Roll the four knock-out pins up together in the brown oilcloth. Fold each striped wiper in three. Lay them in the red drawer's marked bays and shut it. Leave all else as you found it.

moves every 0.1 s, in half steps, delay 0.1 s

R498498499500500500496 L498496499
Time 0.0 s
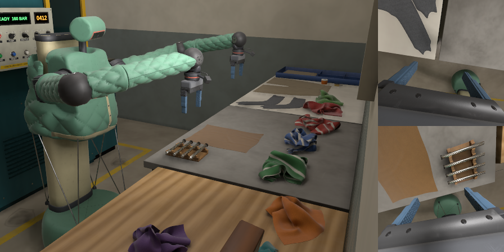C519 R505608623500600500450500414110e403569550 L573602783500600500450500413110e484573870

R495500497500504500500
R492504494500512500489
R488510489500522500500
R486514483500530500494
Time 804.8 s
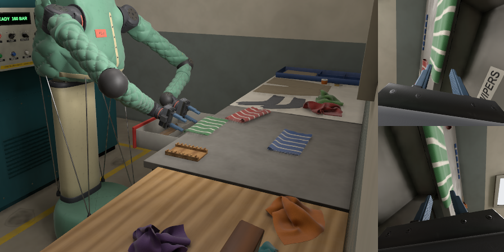C519 R497647683585532458528405486044e425574596 L515647718580531449474595517045e492598865

R517508493 L515510487
R520508490 L517508486
R522504489 L519504488
R521500487e506490500 L519500488
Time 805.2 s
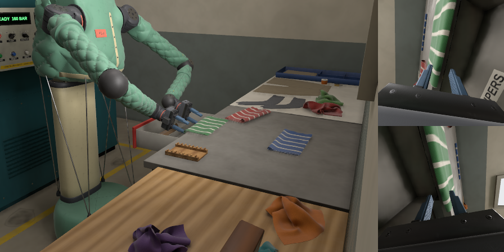C519 R501649681585531458528405486041e425574597 L518649716580531449474595517042e493599863

R519498488 L519500488
R514498490 L514498490
R508498493 L508498493
R503498497
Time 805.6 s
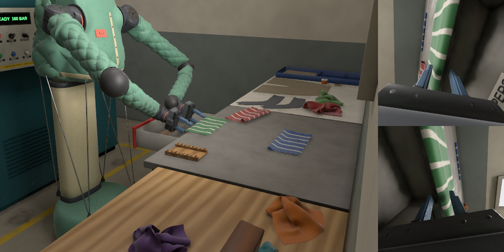C519 R505650679585531458528405486041e426572596 L523650713580532449473595517042e494599861

R499498498 L499496498
hold
hold
R499494498500500500489 L500494500500500500489
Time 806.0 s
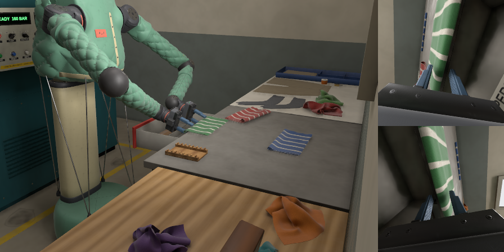C519 R506650678585531458528405486041e426572596 L523650713580531449473595517042e494599861

R501490498500500500479 L499490498500500500479
R501488498 L501488498
R500488500500500500470 L501488498499500498477
R500488500 L501488498
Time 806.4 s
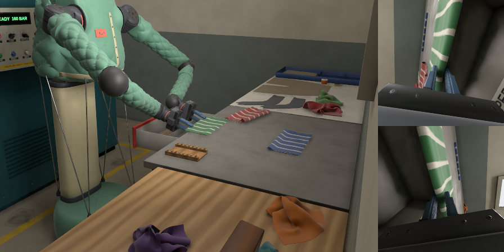C519 R506648678585531458528405486012e426572596 L524648713580531449474595517012e495599861

R501488498500500500494 L499490498500500500494
R501490498500500500494 L501488498500500500494
R501490498500500500495 L499490498
R499492498500500500495 L499492498
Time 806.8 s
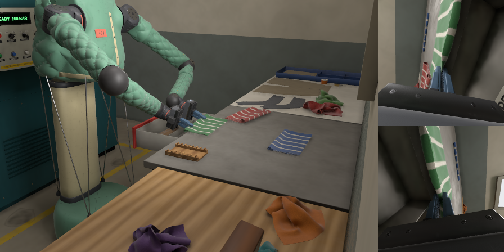C519 R507647678585531458528405486007e426571595 L524646712580531449474595516004e495598861

hold
hold
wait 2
R496492501501500502500 L496492499501500504500
R496486501504500505500 L496486499502498506500
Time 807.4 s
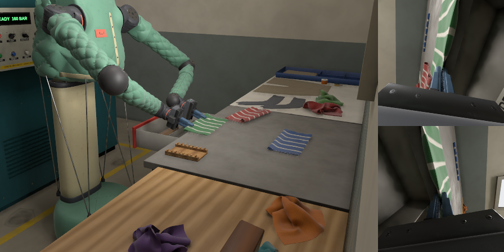C519 R507646678585532458529405486007e426570595 L524646712580532449473595517004e495598861

R496478501505500509500e504480493 L496478501503498510500
R494476500505502511500e503478491 L494476502504498511500e520480496
R492472502505502511500 L494472502504498513500e520478496
R492472500506502513500 L494472502507498515500
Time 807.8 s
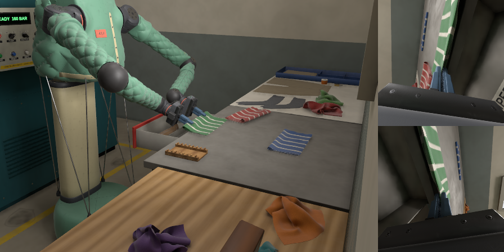C519 R506642678582540459535408482003e426566593 L524642712578539451465592518004e498595861

R492468502507500515500 L494470502507500517500
R492466502510500518490 L494464502508500519500
R492464500510500520500 L494462502510500520500
R492460500510500520500e497464484 L494460502510500520500
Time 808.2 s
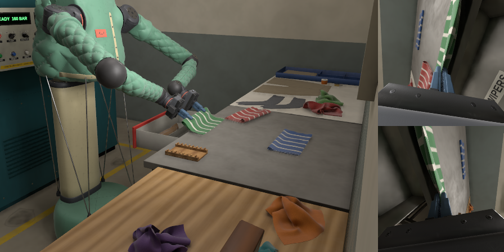C519 R505635679576552462546414477003e424561589 L523635713572552454454585524004e502590861

R492460502510500520500e500462485 L492460502510500520500
R492460502511500522500e498464486 L492460502511500522500
R492460502511500522500e495466485 L490460503511500522500
R490460503511500522500e498464488 L491460505511500522500
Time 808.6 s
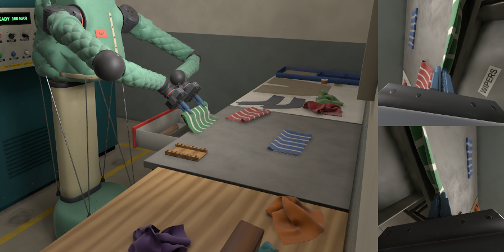C519 R504629679569564466557423471003e424555587 L522629713564564457443577529004e505585861

R489458505511500522500 L489458505510500520500
R490462507510500520500 L488460508510500520500
R490462509510500520500 L488462510511500522500
R490468514510500520500 L492466515512500519500
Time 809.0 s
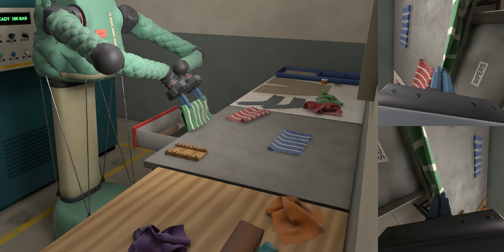C519 R503620681558577472568436465003e424547584 L520620715552577463431564535004e510578860

R495480525507500517500 L497480524509500514500
R500490534505500511500 L502490535505500509500
R504498541502500506500 L504500541504500507500
R504504541501500504500 L505504542504500505500
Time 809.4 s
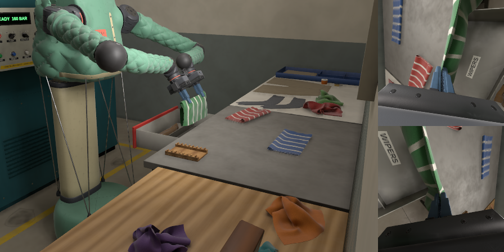C519 R503618687551582475574443463003e428546588 L521618721546582467427556538004e510572865

R505512538501500504500e532510530 L505512538
R505518536503500503500 L505516536501498504500
R506524532 L506524532
R506530527 L509530529
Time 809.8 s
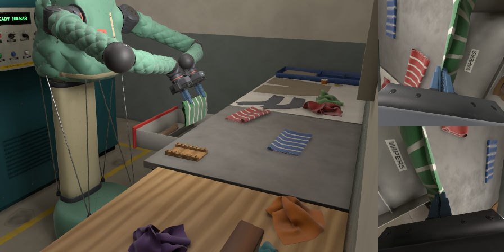C519 R505622695549584476575446462003e434549594 L522622729544584468425554538004e506568872

R508534525 L508534527
R508532527500500500500 L508532527
R510534524 L508532527
R508534525 L508536527
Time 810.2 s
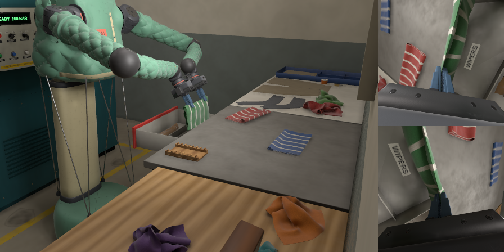C519 R507629701549584476575446462003e437555599 L525629735544584468425554538004e503567877

R507536523 L509536522
R506536521e516522526 L506536521e493496511
R504536513 L505534515
R502532508 L503532510
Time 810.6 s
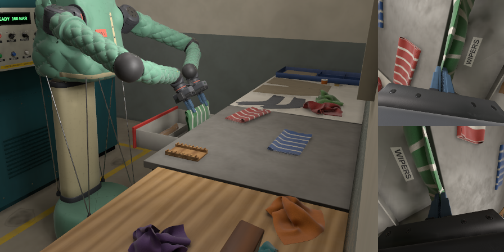C519 R509637705549584476575445462003e440560604 L527637739544584468425554538004e501566880

R499534504 L499532504
R499534504 L499532504
R497534505 L499534504
R497532505 L499532504
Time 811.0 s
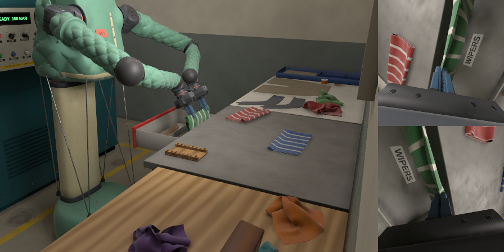C519 R510644706549584476575446462003e440563605 L527644740544584468425554538004e500568880

R499526502 L499524502
R498516501 L499516502
L498506501
hold
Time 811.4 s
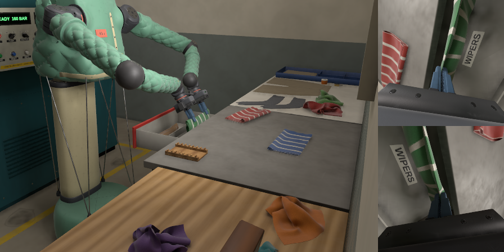C519 R510649707549584476575446462003e440567607 L527649741544584468425554538004e499570880

hold
R498498499
hold
hold
L498498501
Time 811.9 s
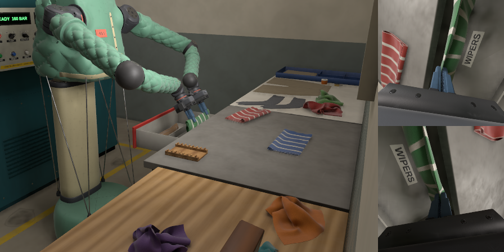C519 R510649707549584476575446462003e440567607 L527649741544584468425554538004e499570880

hold
L496498501
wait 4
R496502499e506498506 L496502501
R496508501 L496508501
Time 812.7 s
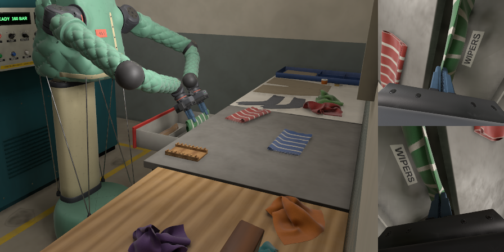C519 R510649707549584476575446462003e440567607 L527649741544584468425554538004e499570880

R494514502 L492514502
R490516503 L490516503
R487518504 L487518504
R483518507 L485518505
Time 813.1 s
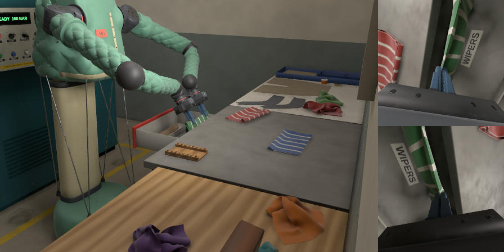C519 R509653707549584476575446462003e440569608 L526653741544584468425554538004e498572880

R481518508 L481516508
R480516508 L480516508
R478518509 L478516511
R478518509 L478518509
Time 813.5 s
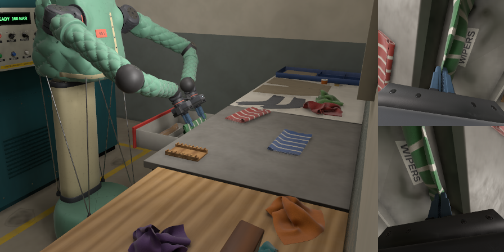C519 R506657709549584476575446462003e439572609 L523656743544584468425554538004e497573880

R478520509 L478520511
R478520509 L478520509
R476522511e502514512 L478520509
R476522511 L476522510
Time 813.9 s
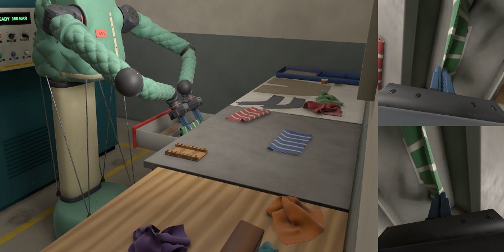C519 R501662711549584476575446462003e438576611 L518662745544584468425554538004e495575882

R478520511 L476522511
R478520509 L478520511
R476520510 L476520510
R476520510 L476520510
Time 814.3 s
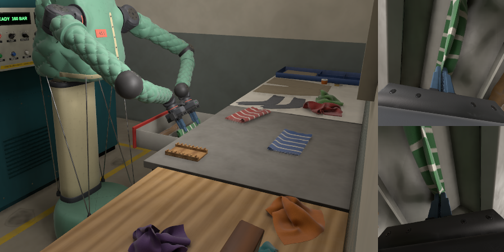C519 R497667713549584476575446462003e437580612 L514666747544584468425554538004e493577883

R476520510 L476520511
R476520511 L476520511e498504501
R474520512 L476518511
R474520510 L476518510
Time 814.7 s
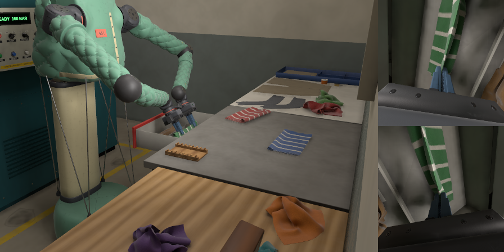C519 R493671715549584476575446462003e436583614 L510671749544584468425554538004e491578883

R476518510 L476518510
R476518510e500514513 L476518510
R478516509e502512512 L478516511
R480516508e499512511 L480516508
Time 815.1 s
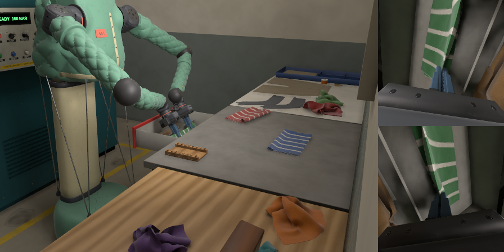C519 R488676718549584476575445462003e435587616 L505675752544584468425554538004e489579884

R481516508 L481514508
R483512507 L483512507
R487510504 L485510507
R490506503 L489506504
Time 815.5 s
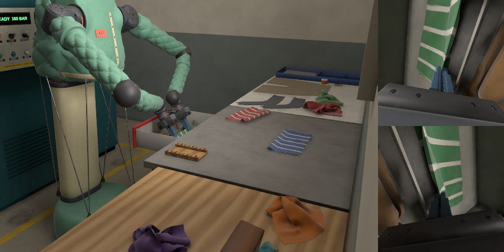C519 R484679720549584476575445462003e434590617 L502679754544584468425554538004e488580885

R494502502
hold
hold
hold
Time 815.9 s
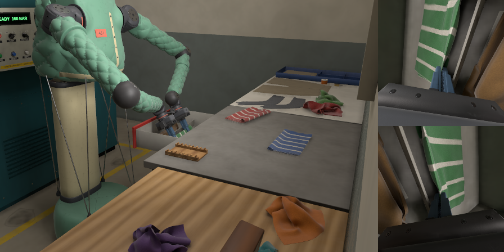C519 R484680720549584476575445462003e434590617 L501680754544584468425554538004e488581885

L498498501500500500496
hold
R498496499500500500510 L498496499502500499506
R498496499500500500506 L498496499
hold
L498498501500500500497
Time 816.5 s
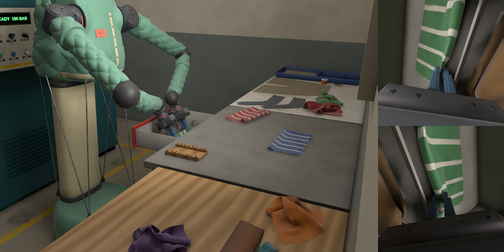C519 R484679720549584476575445462013e434590617 L501679754544584468425554538009e488581885

hold
L498496501499500498505
R498496501500500500505 L498496499499500498510
L498496499
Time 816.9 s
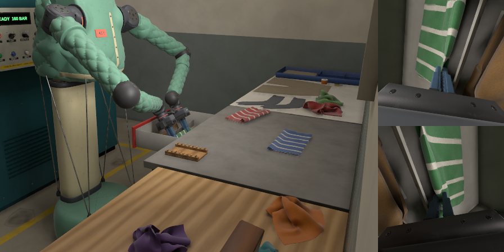C519 R484680720549584476575446462009e434590617 L501679754545584468425554538010e488581885

R496496501
L498496501
R496494501500500500503 L496492501
R492488502 L493488504
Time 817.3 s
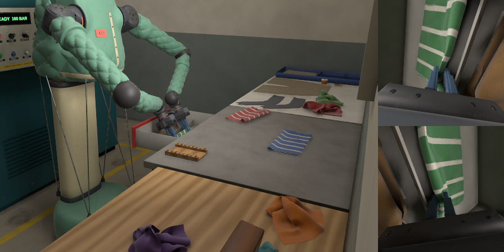C519 R484679720549584476575446462016e434590617 L501679754545584468425555538014e488580885

R489482504 L489482505500500500503
R485478505 L488480508
R483476507 L486476509500500500504
R483476507 L486476509
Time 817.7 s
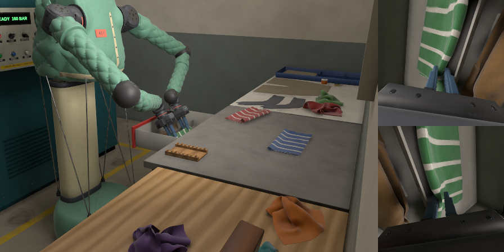C519 R482677721548584476575446462016e434590617 L500677755545584468425554538017e487579886

R487474506e509492501 L487474506
R490472503501500502500e510486499 L491472505501500502500
R500466500503500503500 L498464501504500505500
R509458495504500507500 L509458495504500507500
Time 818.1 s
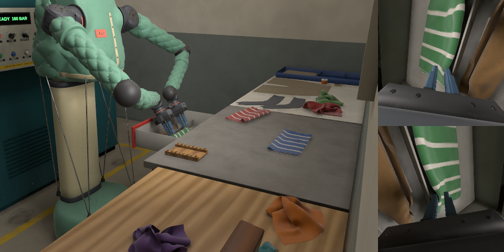C519 R480672722548584476575446462016e435588617 L497672756544584468425554538018e487576888

R516454491505500509500 L515454489504502507497
R518452490505500509500 L517452488505500509500
R519452492505502509497 L517452488505500509500
R519450492505500509497e511466488 L516450491505500509500
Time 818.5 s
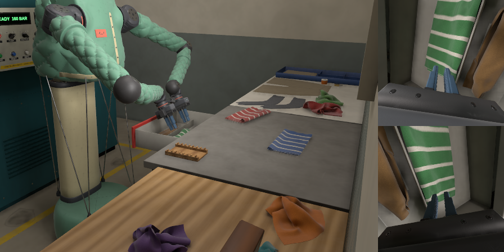C519 R482663721543588479578452461016e436583613 L500663755539587470422549540015e490571888

R517456493504500507500e512468490 L514456491504500507500
R511470495502500506500 L510468493502500506500
R506482498501500504500 L505482496501500504500
R502490499
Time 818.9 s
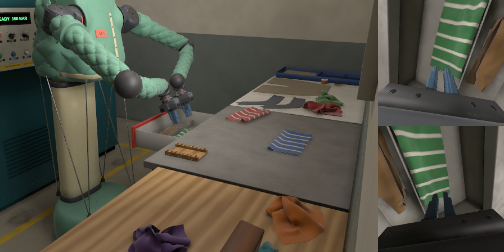C519 R486655719538591481581458459013e438577610 L504655753534590473419543541015e493567888

R498496499 L498496499
hold
hold
hold
R501508496504500505500 L503508497506500505500
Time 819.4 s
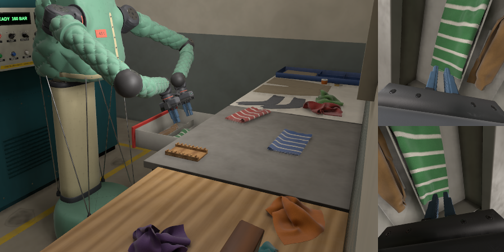C519 R487654719538591481581458459013e438577610 L504654753534590473419542541015e493567888

R506520492505500511500 L506520494509500510497
R511532488509500516500 L511532488513498515500
R515540487511500522500 L512540486516498518500e528528454
R514544485511500524500 L516544483519498519500
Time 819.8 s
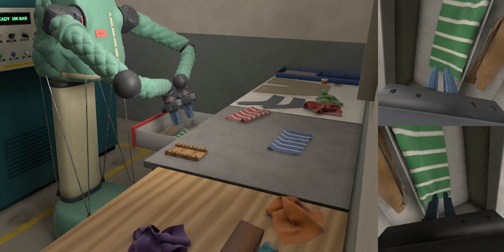C519 R488660718529595486584467457013e435579609 L506660752527594480416533543012e497572882

R514542485511500524500 L514542485519498521500
R511540488513500521500 L511540488519498519500
R510536491510500518500 L508536491515498516500
R505536494509500514500 L505534494510498514500
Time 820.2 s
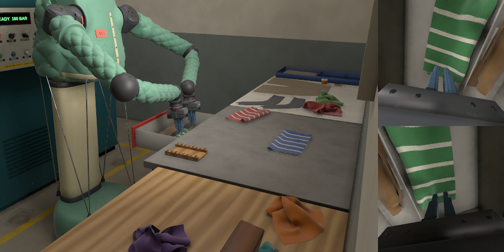C519 R492669715513599494588485456013e433582608 L509669749513599493412515545012e501578872

R503532497506500513500e501512510 L504532499508500512500
R501530498506500513500e501510510 L501530498506500513500
R501528498505500511500e502514512 L499528498505500511500
R499522498505500509500e499514509 L499522498505500509500
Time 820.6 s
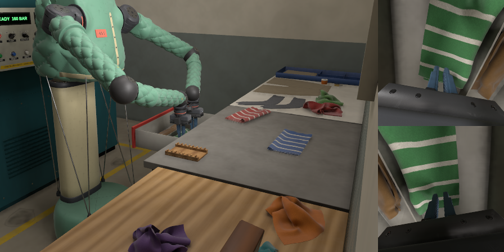C519 R493676714503600498589496455013e432584610 L510676748503600498411504545012e502581868

R498514499504500505500 L499514498
R498504501 L499504498501500502500
L498500501
R498496501500500500500
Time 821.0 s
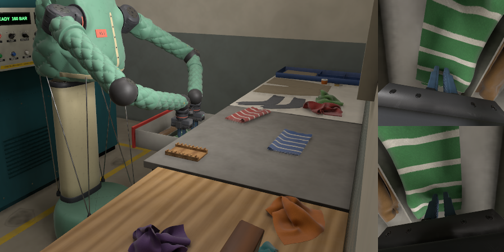C519 R493679714500600500589500455013e432585610 L510679748500600500411500545012e503582867

hold
hold
R499500498 L498500499
R499502498 L498502499
R498506501 L498506501
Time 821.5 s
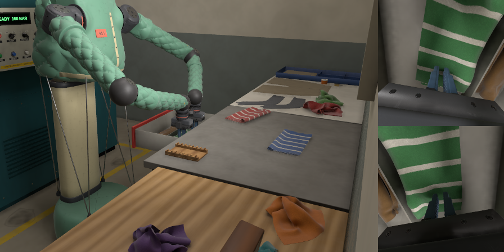C519 R493680714500600500589500455013e432585610 L510680748500600500411500545012e503583866

R498508501 L498506501
R498510499 L498508501
R498508499 L498508499
R498506499 L498506499
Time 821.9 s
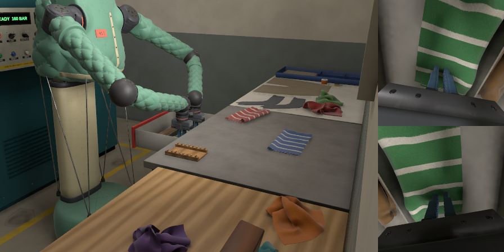C519 R493682714500600500589500455013e432587611 L510682748500600500411500545012e502583866

R498502501 L498502499
hold
R496498501500500500497
hold
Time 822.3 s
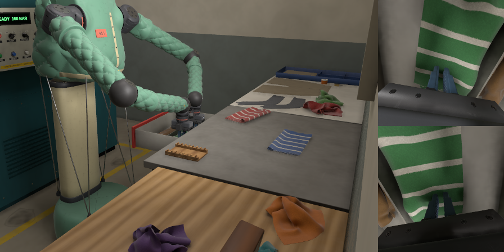C519 R493683714500600500589500455013e432587611 L510683748500600500411500545012e502584866

hold
hold
L498498501
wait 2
R498498499500500500503
R498498499500500500503
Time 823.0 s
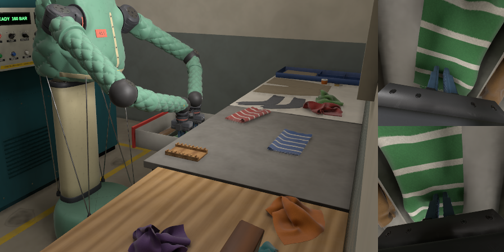C519 R493683714500600500589500455013e432587611 L510683748500600500411500545012e502584866

hold
R498498501500500500497
hold
L498498499
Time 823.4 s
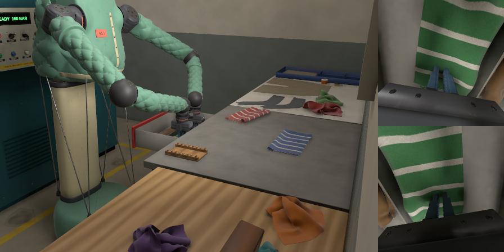C519 R493683714499600500589501455010e432587611 L510683748500600500411500545012e502584866

R498500499
hold
R498500499
R498500501499500498503 L498498501
hold
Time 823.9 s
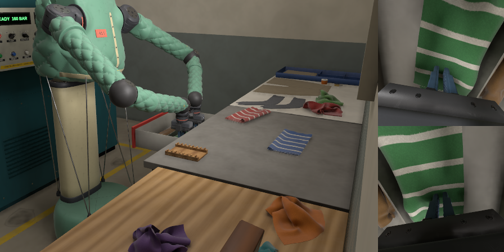C519 R493683714500600500589500455010e432587612 L510683748500600500411500545012e502584866

R499500498500500500500 L499500498
R503500497500500500497 L503498497
R505500496 L505498496
R508500493 L509498495
